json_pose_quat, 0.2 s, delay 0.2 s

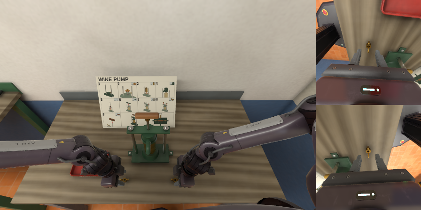R 299 -130 53, 5 26 -97, -98 18 0, 42. L 342 106 53, -5 -26 -97, 98 -18 0, 42. Base. Head -10 50. Camera 131 -14 776, 63 -12 -77, -18 -98 0
{"right": {"position": [0.299, -0.130, 0.053], "rotation": [0.100, -0.636, 0.761, 0.084], "gripper": 0.042}, "left": {"position": [0.342, 0.106, 0.053], "rotation": [0.084, 0.760, 0.636, -0.101], "gripper": 0.042}, "base": [0.000, 0.000, 0.000], "head": [-0.183, 0.872]}

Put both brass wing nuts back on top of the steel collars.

{"right": {"position": [0.298, -0.129, 0.023]}, "left": {"position": [0.342, 0.106, 0.022]}}
